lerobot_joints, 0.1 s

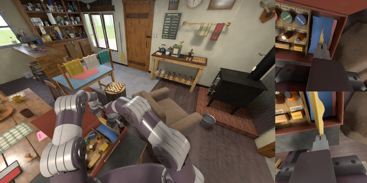R joints -40 33 23 77 0 46 -12, 414 109 237, 0 1 -100, 79 -62 -1, 3. L joints 7 36 21 74 -2 47 47, 538 254 240, 3 3 -100, 79 -62 0, 3. Torso joints 808. Base. Camera 28 -9 894, 77 -10 -63, -13 -99 0
{"right_j1.pos": -40.0, "right_j2.pos": 33.4, "right_j3.pos": 22.9, "right_j4.pos": 77.2, "right_j5.pos": 0.4, "right_j6.pos": 46.3, "right_j7.pos": -12.1, "right_grip.pos": 3, "left_j1.pos": 6.8, "left_j2.pos": 36.0, "left_j3.pos": 21.1, "left_j4.pos": 74.1, "left_j5.pos": -2.5, "left_j6.pos": 46.7, "left_j7.pos": 46.7, "left_grip.pos": 3, "t1.pos": 807.6, "forward.pos": 0.0, "left.pos": 0.0, "turn_left.pos": 0.0}

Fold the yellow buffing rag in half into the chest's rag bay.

{"right_j1.pos": -41.5, "right_j2.pos": 37.8, "right_j3.pos": 21.0, "right_j4.pos": 72.3, "right_j5.pos": 0.4, "right_j6.pos": 48.8, "right_j7.pos": -11.0, "right_grip.pos": 2, "left_j1.pos": 8.9, "left_j2.pos": 37.6, "left_j3.pos": 20.7, "left_j4.pos": 72.3, "left_j5.pos": -4.2, "left_j6.pos": 46.3, "left_j7.pos": 46.6, "left_grip.pos": 5, "t1.pos": 807.6, "forward.pos": -0.1, "left.pos": 0.1, "turn_left.pos": 0.0}
